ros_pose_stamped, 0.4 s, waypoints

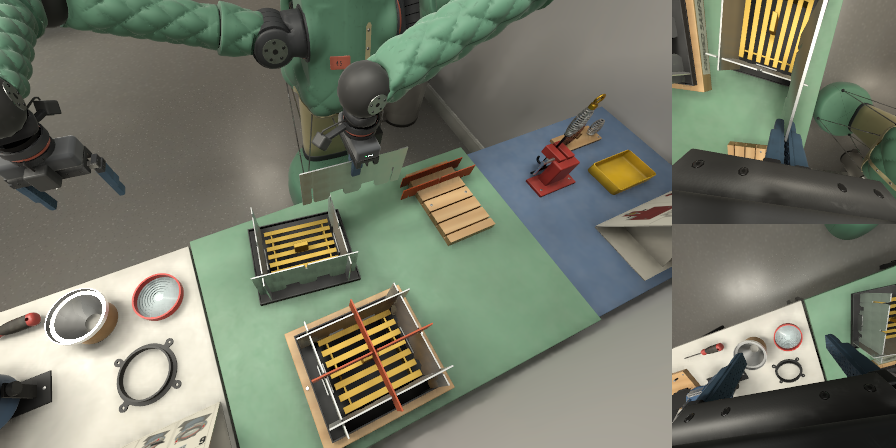R 601 -691 299, 0 0 -100, 0 100 0, 110. L 638 -167 244, -1 0 -100, -100 -4 1, 3. Camera 1060 -351 810, -46 16 -87, 29 96 2
right_pose: {position: {x: 0.6011, y: -0.6913, z: 0.2989}, orientation: {x: 0.000, y: -1.000, z: -0.001, w: 0.001}}
right_gripper: {position: 0.1100}
left_pose: {position: {x: 0.6383, y: -0.1671, z: 0.2440}, orientation: {x: 0.720, y: -0.694, z: -0.004, w: 0.002}}
left_gripper: {position: 0.0030}

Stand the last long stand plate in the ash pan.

right_pose: {position: {x: 0.6011, y: -0.6912, z: 0.2985}, orientation: {x: 0.000, y: -1.000, z: 0.000, w: 0.001}}
left_pose: {position: {x: 0.6234, y: -0.2900, z: 0.2580}, orientation: {x: 0.704, y: -0.710, z: -0.003, w: 0.003}}
left_gripper: {position: 0.0000}
